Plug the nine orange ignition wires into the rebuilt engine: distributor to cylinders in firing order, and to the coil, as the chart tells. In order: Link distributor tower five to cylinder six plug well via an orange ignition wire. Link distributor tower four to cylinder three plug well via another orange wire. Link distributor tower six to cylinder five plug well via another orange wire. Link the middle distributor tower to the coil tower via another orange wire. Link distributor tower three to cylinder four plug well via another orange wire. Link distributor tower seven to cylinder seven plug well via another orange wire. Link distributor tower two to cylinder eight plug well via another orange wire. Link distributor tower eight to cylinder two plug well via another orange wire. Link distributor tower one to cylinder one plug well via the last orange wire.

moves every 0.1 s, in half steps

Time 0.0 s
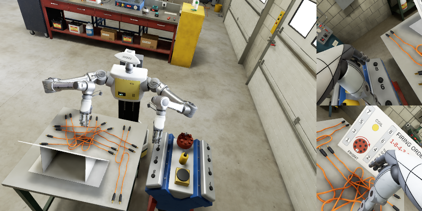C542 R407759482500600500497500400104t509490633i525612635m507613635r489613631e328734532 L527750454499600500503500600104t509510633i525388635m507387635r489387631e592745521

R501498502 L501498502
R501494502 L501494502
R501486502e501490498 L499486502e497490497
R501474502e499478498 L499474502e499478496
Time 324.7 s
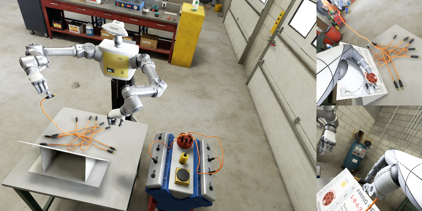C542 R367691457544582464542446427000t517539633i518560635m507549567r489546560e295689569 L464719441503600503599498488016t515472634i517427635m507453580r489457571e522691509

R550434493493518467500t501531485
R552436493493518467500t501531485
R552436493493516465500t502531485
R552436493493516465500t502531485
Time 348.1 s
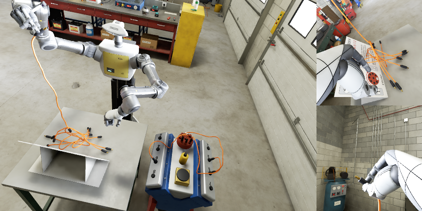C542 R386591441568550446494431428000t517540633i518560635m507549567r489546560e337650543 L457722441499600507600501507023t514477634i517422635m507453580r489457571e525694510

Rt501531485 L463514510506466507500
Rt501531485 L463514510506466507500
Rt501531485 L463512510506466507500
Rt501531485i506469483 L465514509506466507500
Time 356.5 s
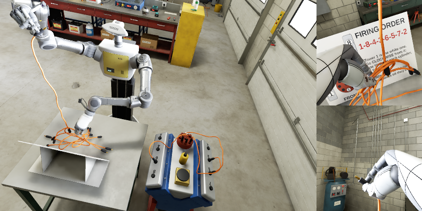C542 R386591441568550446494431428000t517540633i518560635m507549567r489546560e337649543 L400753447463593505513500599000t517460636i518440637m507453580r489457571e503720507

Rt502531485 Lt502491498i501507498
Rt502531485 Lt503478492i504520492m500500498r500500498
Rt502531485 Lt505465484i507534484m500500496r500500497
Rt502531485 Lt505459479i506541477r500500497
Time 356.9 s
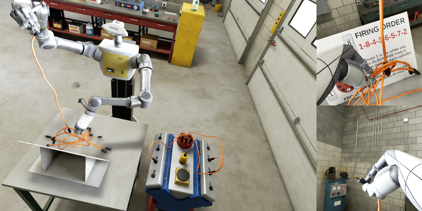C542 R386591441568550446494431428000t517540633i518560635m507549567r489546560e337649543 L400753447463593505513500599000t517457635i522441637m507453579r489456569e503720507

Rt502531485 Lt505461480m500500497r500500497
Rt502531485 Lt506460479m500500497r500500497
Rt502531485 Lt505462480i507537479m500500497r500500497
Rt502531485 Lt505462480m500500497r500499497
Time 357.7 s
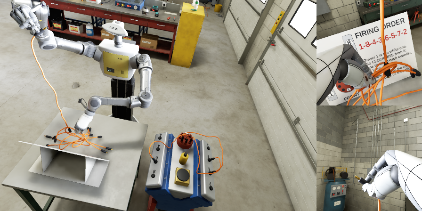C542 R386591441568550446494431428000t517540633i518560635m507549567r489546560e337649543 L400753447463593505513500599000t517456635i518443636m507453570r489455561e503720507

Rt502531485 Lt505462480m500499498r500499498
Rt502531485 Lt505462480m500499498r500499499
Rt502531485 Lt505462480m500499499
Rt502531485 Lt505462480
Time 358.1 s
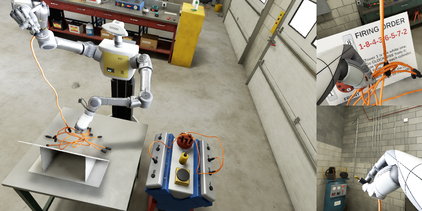C542 R386591441568550446494431428000t517540633i518560635m507549567r489546560e337649543 L400753447463593505513500599000t517456635i518443636m507452568r489454560e503720507

Rt502531485 Lt505462480
Rt502531485 Lt505462480
Rt502531485 Lt505462480
Rt502531485 Lt505462480
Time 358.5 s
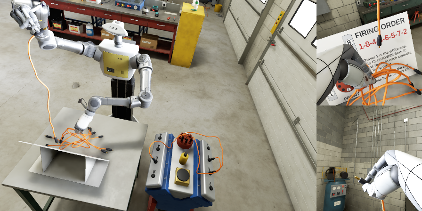C542 R386591441568550446494431428000t517540633i518560635m507549567r489546560e337649543 L400753447463593505513500599000t517456635i518443636m507452568r489454560e503720508

Rt502531485 Lt505462480
Rt502531485 Lt505462480
Rt502531485 Lt505462480
Rt502531485 Lt505462480
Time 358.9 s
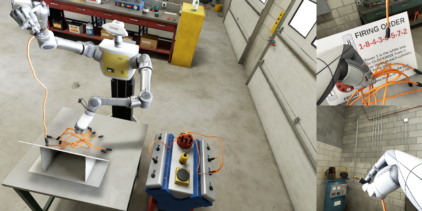C542 R386591441568550446494431428000t517540633i518560635m507549567r489546560e337649543 L400753447463593505513500599000t517456635i518443636m507452568r489454560e503720507

Rt502531485 Lt505462480
Rt502531485 Lt505462480
Rt502531485 Lt505462480
Rt502531485 Lt505462480
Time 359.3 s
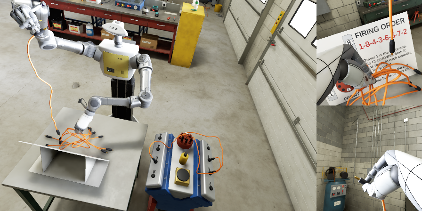C542 R386591441568550446494431428000t517540633i518560635m507549567r489546560e337649543 L400753447463593505513500599000t517456635i518443636m507452568r489454560e503720507

Rt502531485 Lt505462480
Rt502531485 Lt505462480
Rt502531485 Lt505462480
Rt502531485 Lt505462480
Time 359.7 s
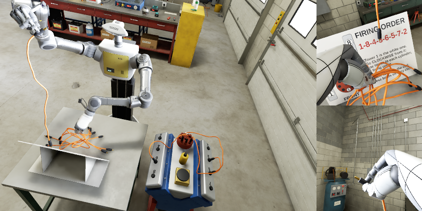C542 R386591441568550446494431428000t517540633i518560635m507549567r489546560e337649543 L400753447463593505513500599000t517456635i518443636m507452568r489454560e503720507

Rt502531485 Lt505462480
Rt502531485 Lt505462480
Rt502531485 Lt505462480
Rt502531485 Lt505462480
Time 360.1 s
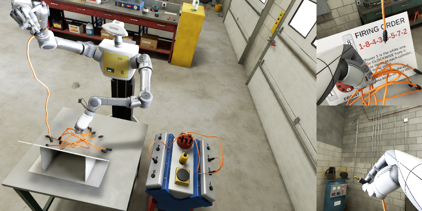C542 R386591441568550446494431428000t517540633i518560635m507549567r489546560e337649543 L400753447463593505513500599000t517456635i518443636m507452568r489454560e503720507

Rt502531485 Lt505462480
Rt502531485 Lt505462480
Rt502531485 Lt505462480
Rt502531485 Lt505462480
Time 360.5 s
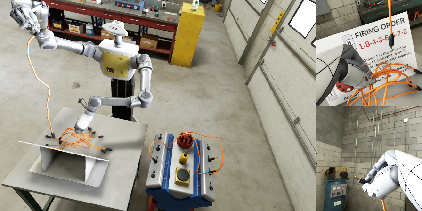C542 R386591441568550446494431428000t517540633i518560635m507549567r489546560e337649543 L400753447463593505513500599000t517456635i518443636m507452568r489454560e503720507

Rt502531485 Lt505462480
Rt502531485 Lt505462480
Rt502531485 Lt505462480
Rt502531485 Lt505462480
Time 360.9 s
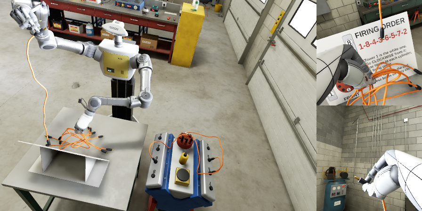C542 R386591441568550446494431428000t517540633i518560635m507549567r489546560e337649543 L400753447463593505513500599000t517456635i518443636m507452568r489454560e503720507

Rt502531485 Lt505462480
Rt502531485 Lt505462480
Rt502531485 Lt505462480
Rt502531485 Lt505462480
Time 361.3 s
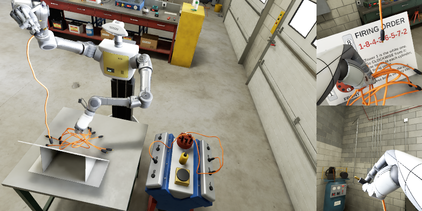C542 R386591441568550446494431428000t517540633i518560635m507549567r489546560e337649543 L400753447463593505513500599000t517456635i518443636m507452568r489454560e503720507

Rt502531485 Lt505462480
Rt502531485 Lt505462480
Rt502531485 Lt505462480
Rt502531485 Lt505462480
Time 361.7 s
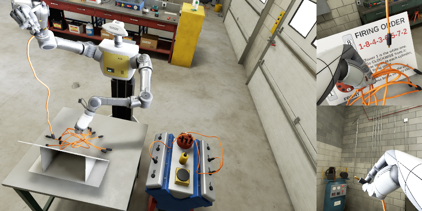C542 R386591441568550446494431428000t517540633i518560635m507549567r489546560e337649543 L400753447463593505513500599000t517456635i518443636m507452568r489454560e503720507

Rt502531485 Lt505462480
Rt502531485 Lt505462480
Rt502531485 Lt505462480
Rt502531485 Lt505462480
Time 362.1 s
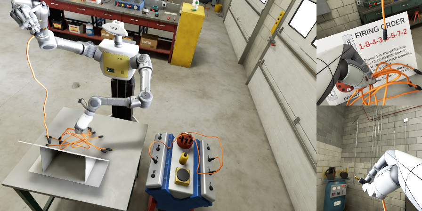C542 R386591441568550446494431428000t517540633i518560635m507549567r489546560e337649543 L400753447463593505513500599000t517456635i518443636m507452568r489454560e503720507

Rt502531485 Lt505462480
Rt502531485 Lt505462480
Rt502531485 Lt505462480
Rt502531485 Lt505462480
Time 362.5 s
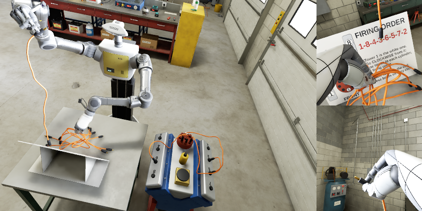C542 R386591441568550446494431428000t517540633i518560635m507549567r489546560e337649543 L400753447463593505513500599000t517456635i518443636m507452568r489454560e503720507

Rt502531485 Lt505462480
Rt502531485 Lt505462480
Rt502531485 Lt505462480
Rt502531485 Lt505462480
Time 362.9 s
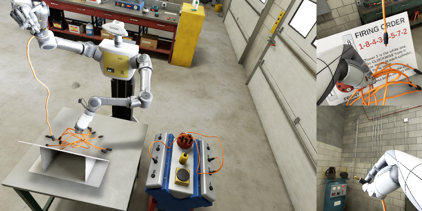C542 R386591441568550446494431428000t517540633i518560635m507549567r489546560e337649543 L400753447463593505513500599000t517456635i518443636m507452568r489454560e503720507

Rt502531485 Lt505462480
Rt502531485 Lt505462480
Rt502531485 Lt505462480
Rt502531485 Lt505462480
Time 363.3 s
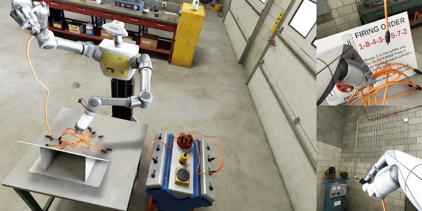C542 R386591441568550446494431428000t517540633i518560635m507549567r489546560e337649543 L400753447463593505513500599000t517456635i518443636m507452568r489454560e503720507

Rt502531485 Lt505462480
Rt502531485 Lt505462480
Rt502531485 Lt505462480
Rt502531485 L501500504t505462480
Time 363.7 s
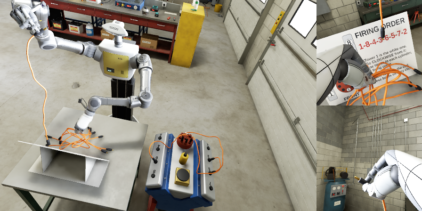C542 R386591441568550446494431428000t517540633i518560635m507549567r489546560e337649543 L400753447463593505513500599000t517456635i518443636m507452568r489454560e503720507

Rt502531485 L500502506499500498500t505462480
Rt502531485 L495510512499500496500t505462480
Rt502531485 L491516515498500492500t505462480
Rt502531485 L487526522497500490500t505462480
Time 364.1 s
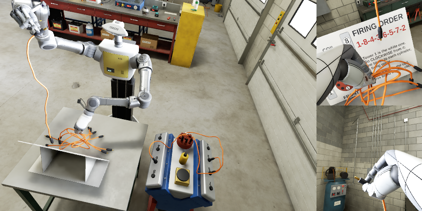C542 R386591441568550446494431428000t517540633i518560635m507549567r489546560e337649543 L398757449467594505513500599000t517456635i518443636m507452568r489454560e501720508

Rt502531485 L484532525497500488500t505462480
Rt502531485 L479540530496500485500t505462480
Rt502531485 L478544533497500482500t505462480e459508502
Rt502531485 L478544533498500484500t505462480e459506502
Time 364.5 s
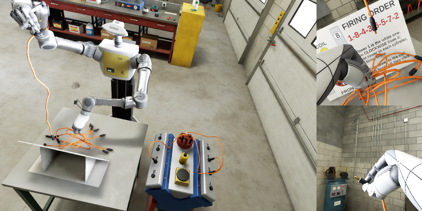C542 R386591441568550446494431428000t517540633i518560635m507549567r489546560e337649543 L394766454478597503513500599000t517456635i518443636m507452568r489454560e495723508

Rt502531485 L478544533498500484500t505462480
Rt502531485 L479544530496500485500t505462480
Rt502531485 L480546528496500486500t505462480
Rt502531485 L482546525498500486500t505462480
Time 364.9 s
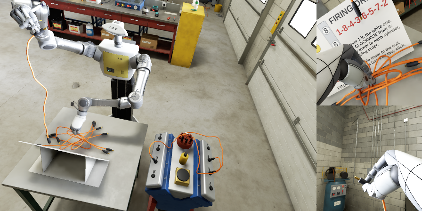C542 R386591441568550446494431428000t517540633i518560635m507549567r489546560e337649543 L390776460488599501513500599000t517456635i518443636m507452568r489454560e487725509

Rt502531485 L481546523499500488500t505462480
Rt502531485 L483542523497500488500t505462480
Rt502531485 L485542521497500490500t505462480e466514511
Rt502531485 L485540521498500492500t505462480e466512511
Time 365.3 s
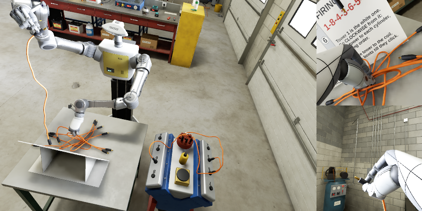C542 R386591441568550446494431428000t517540633i518560635m507549567r489546560e337649543 L386786464496600500513500599000t517456635i518443636m507452568r489454560e479729511

Rt502531485 L486538518498500494500t505462480
Rt502531485 L489534515498500494500t505462480
Rt502531485 L489530513t505462480
Rt502531485 L492524508t505462480
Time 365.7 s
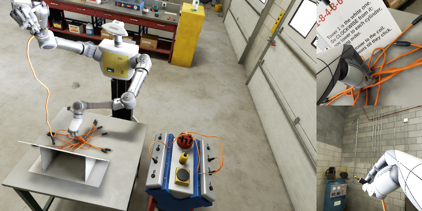C542 R386591441568550446494431428000t517540633i518560635m507549567r489546560e337649543 L383793466500600500514500599000t517456635i518443636m507452568r489454560e474732513

Rt502531485 L496518507t505462480
Rt502531485 L499512504t505462480
Rt502531485 L499508504t505462480
Rt502531485 Lt505462480
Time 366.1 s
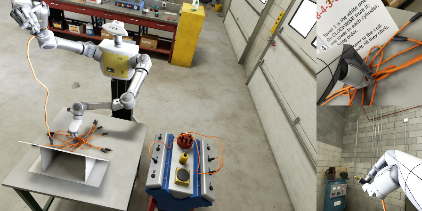C542 R386591441568550446494431428000t517540633i518560635m507549567r489546560e337649543 L382796467500600500513500599000t517456635i518443636m507452568r489454560e473734514

Rt502531485 Lt505462480
Rt502531485 Lt505462480
Rt502531485 Lt505462480
Rt502531485 Lt505462480
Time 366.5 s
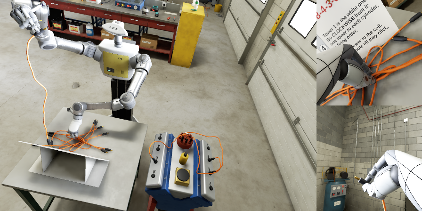C542 R386591441568550446494431428000t517540633i518560635m507549567r489546560e337649543 L382796467500600500514500599000t517456635i518443636m507452568r489454560e473734515

Rt502531485 Lt505462480
Rt502531485 Lt505462480
Rt502531485 Lt505464482i507535481
Rt502531485 Lt502480490i504519490m500501504r500501504
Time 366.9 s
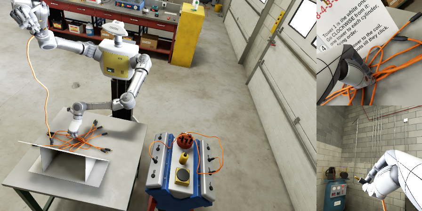C542 R386591441568550446494431428000t517540633i518560635m507549567r489546560e337649543 L382796467500600500514500599000t517456635i518443636m507452568r489454560e473734515

Rt502531485 Lt499503498i500496498m500500507r500501506
Rt502531485 Lt498514499i498481500m500501511r500504508
Rt502531485 Lt497516500i498483500r500502507
Rt502531485 Lt498516500i499486500m500501504r500501505
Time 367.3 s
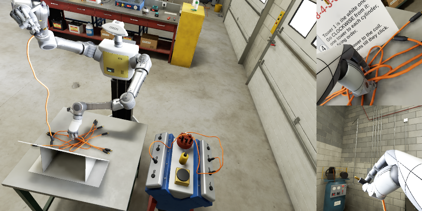C542 R386591441568550446494431428000t517540633i518560635m507549567r489546560e337649543 L382796467500600500514500599014t515470634i516427635m507453579r489457569e473734515

Rt502531485 Lt499510500i500497500m500500502
Rt502531485 Lt500502500i500501500
Rt502531485 Lt501497500r500500501
Rt502531485
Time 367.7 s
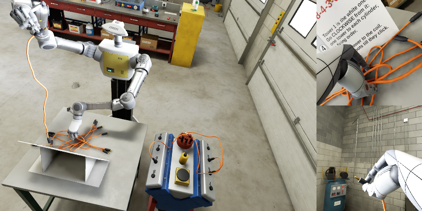C542 R386591441568550446494431428000t517540633i518560635m507549567r489546560e337649543 L382796467500600500514500599018t515474634i516426635m507453580r489457571e473734515

Rt502531485 Li500501500
Rt502531485
Rt502531485
Rt502531485
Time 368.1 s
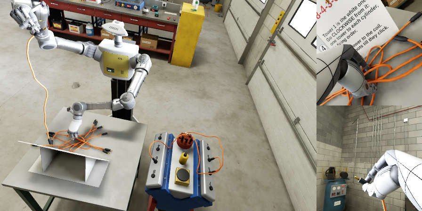C542 R386591441568550446494431428000t517540633i518560635m507549567r489546560e337649543 L382796467500600500514500599016t515472634i516427635m507453580r489457572e473734515

Rt502531485 L502492501
Rt502531485 L502482501
Rt502531485 L503470503
Rt502531485 L505460503
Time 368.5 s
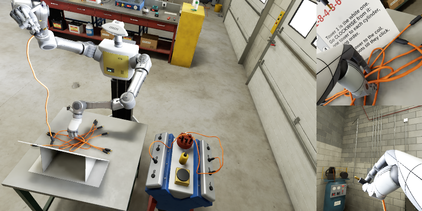C542 R386591441568550446494431428000t517540633i518560635m507549567r489546560e337649543 L382793467499600500514500599016t515472634i516427635m507453580r489457572e473733514

Rt502531485 L508452500499498498500e501468487
Rt502531485 L516442500
Rt503531485 L524432498
Rt503531485 L538426496502502499500
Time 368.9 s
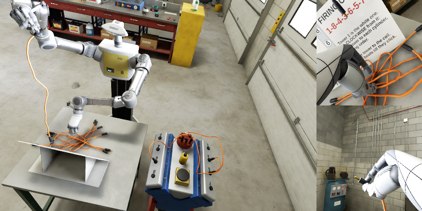C542 R386591441568550446494431428000t517540633i518560635m507549567r489546560e337649543 L386780467500600499513501599016t515472634i516427635m507453580r489457572e476727511

Rt503531485 L550426495502508499500
Rt503531485 L567438495502518499500
Rt503531485 L579448494502526499500e595468484
Rt503531485 L589456493502534499500e609466488
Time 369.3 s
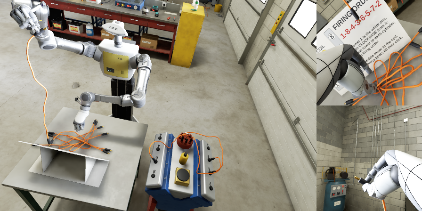C542 R386591441568550446494431428000t517540633i518560635m507549567r489546560e337649543 L399767465500600500527500596016t515472634i516427635m507453580r489457572e492720507

Rt503531485 L596460494502538499500e617466496
Rt503531485 L597464493504538499500
Rt503531485 L596462494504538499500
Rt503531485 L596464494504540499500
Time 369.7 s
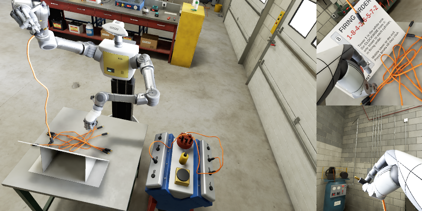C542 R386591441568550446494431428000t517540633i518560635m507549567r489546560e337649543 L419760464501600500552499585016t515472634i516427635m507453580r489457572e516713508

Rt503531485 L596462494502540501500
Rt503531485 L596462494502540501500
Rt503531485 L596462494504538499500
Rt503531485 L595464492504538499500e579448533
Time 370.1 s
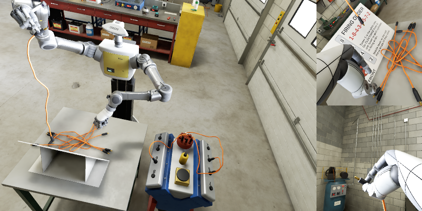C542 R387591441568550446494431428000t517540633i518560635m507549567r489546560e337649543 L438752463501600501573498568016t515472634i516427635m507453580r489457572e536705514

Rt503531485 L593462492502540501500
Rt503531485 L595462492502540501500
Rt503531485 L596460494504538499500
Rt503531485 L594460494504538499500
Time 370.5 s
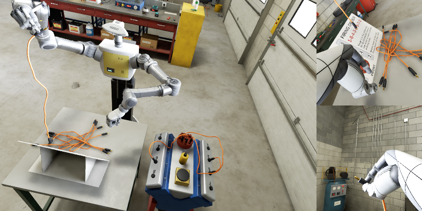C542 R387591441568550446494431428000t517540633i518560635m507549567r489546560e337649543 L458745462501600502589498545016t515472634i516427635m507453580r489457572e550696522

Rt503531485 L593462492502540499500
Rt503531485 L593462492502540499500
Rt503531485 L593462492504538499500
Rt503531485 L594462494504538499500
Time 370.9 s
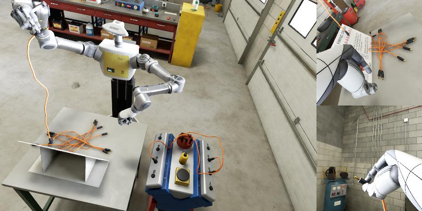C542 R387591441568550446494431428000t517540633i518560635m507549567r489546560e337649543 L477737460502600502598498519016t515472634i516427635m507453580r489457572e557692528

Rt503531485 L591462493504538499500
Rt503531485 L589464493504538499500
Rt503531485 L579468494502534499500
Rt503531485 L559476497502526499500
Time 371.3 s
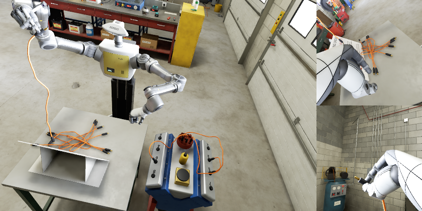C542 R387591441568550446494431428000t517540633i518560635m507549567r489546560e337649543 L494730459502600502600498493016t515472634i516427635m507453580r489457572e559691529

Rt503531485 L535484499501516498500
Rt503531485 L515492502
Rt503531485
Rt503531485
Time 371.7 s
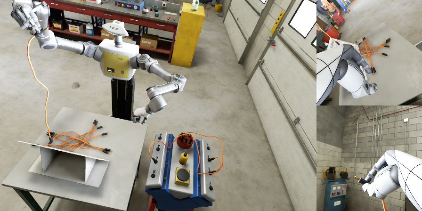C542 R387591441568550446494431428000t517540633i518560635m507549567r489546560e337649543 L498729459503600503599497489016t515472634i516427635m507453580r489457572e558690529

Rt503531485
Rt503531485
Rt503531485
Rt503531485 L497500503e492496494
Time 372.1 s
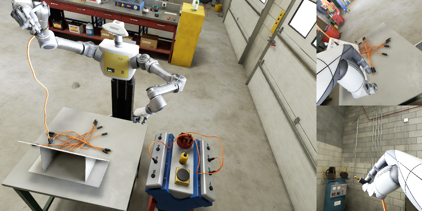C542 R387591441568550446494431428000t517540633i518560635m507549567r489546560e337649543 L498729459503600503599497489016t515472634i516427635m507453580r489457572e558690529

Rt503531485
Rt503531485
Rt503531485
Rt503531485
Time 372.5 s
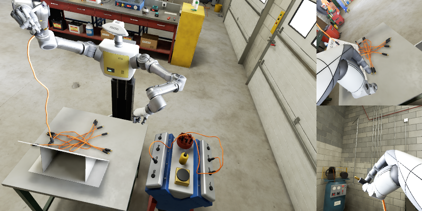C542 R387591441568550446494431428000t517540633i518560635m507549567r489546560e337649543 L497729459503600503599497489016t515472634i516427635m507453580r489457572e558689529

Rt503531485
Rt503531485
Rt503531485
Rt503531485
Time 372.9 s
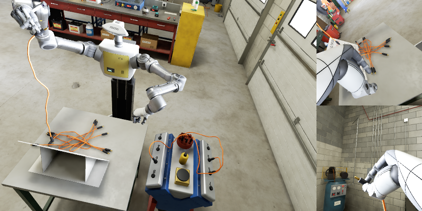C542 R387591441568550446494431428000t517540633i518560635m507549567r489546560e337649543 L497729459503600503599497489016t515472634i516427635m507453580r489457572e558689529

Rt503531485
Rt503531485
Rt503531485
Rt503531485
